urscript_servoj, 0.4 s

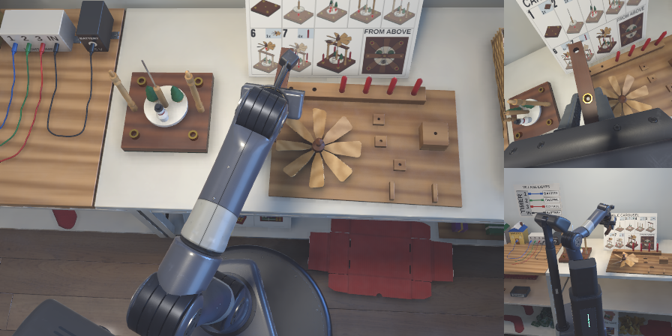R joints 43 -4 76 10 72 -16, 381 -249 286, 54 -27 -80, -45 -89 0, 25. Torso joints 273. Base. Camera -74 -130 1156, 34 -3 -94, -27 -96 -7
servoj([0.7520, -0.0631, 1.3226, 0.1780, 1.2616, -0.2869])
rq_move(197)
set_torso([0.273])
set_base([0.000, 0.000, 0.0000])

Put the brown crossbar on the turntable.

servoj([0.6118, -0.0091, 1.1935, 0.2744, 1.3771, -0.4258])
rq_move(220)
